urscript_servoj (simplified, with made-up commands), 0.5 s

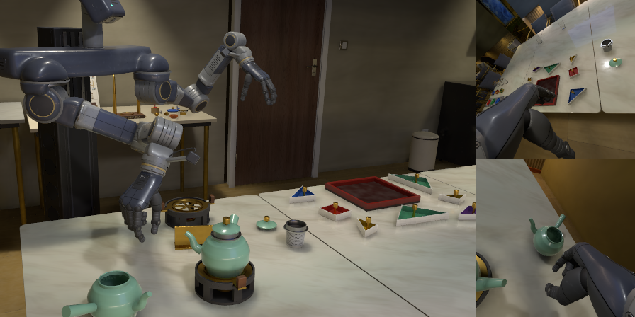R joints -42 70 71 83 -90 -84 53, 531 -278 132, 4 11 -99, 3 -99 -11, 14, tips 15 26 124, 15 67 125, 7 43 74, -10 40 66, -22 39 59. L joints 97 79 -38 98 87 -105 -5, 334 489 334, 0 0 -100, -100 0 0, 96, tips 15 12 123, 21 -106 124, 4 -106 125, -13 -107 122, -28 -104 102. Torso joints 505. Base. Camera 1258 -1009 606, -53 80 -27, 83 56 3
right: servoj([-0.7269, 1.2161, 1.2414, 1.4469, -1.5677, -1.4704, 0.9208])
right: rq_move(219)
right: set_thumb([0.015, 0.026, 0.124])
right: set_index([0.015, 0.067, 0.125])
right: set_middle([0.007, 0.043, 0.074])
right: set_ring([-0.010, 0.040, 0.066])
right: set_little([-0.022, 0.039, 0.059])
left: servoj([1.6857, 1.3867, -0.6718, 1.7063, 1.5261, -1.8342, -0.0827])
left: rq_move(0)
left: set_thumb([0.015, 0.012, 0.123])
left: set_index([0.021, -0.106, 0.124])
left: set_middle([0.004, -0.106, 0.125])
left: set_ring([-0.013, -0.107, 0.122])
left: set_little([-0.028, -0.104, 0.102])
set_torso([0.505])
set_base([0.000, 0.000, 0.0000])

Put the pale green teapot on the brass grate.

right: servoj([-0.2641, 1.3214, 1.1874, 0.8602, -1.7457, -1.6853, 1.5565])
right: set_index([0.016, 0.067, 0.125])
right: set_middle([0.007, 0.043, 0.075])
right: set_little([-0.021, 0.039, 0.059])
left: servoj([1.6864, 1.3879, -0.6705, 1.7048, 1.5276, -1.8355, -0.0835])
set_base([0.000, 0.000, 0.0004])
